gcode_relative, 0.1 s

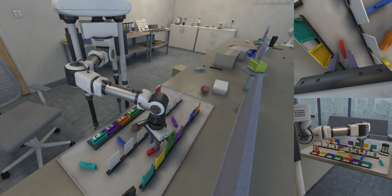R 832 41 64, -1 -1 -100, -99 -11 1, 26. Base. Camera 1147 -172 567, -73 39 -56, 46 89 2

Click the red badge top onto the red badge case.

G4 P0
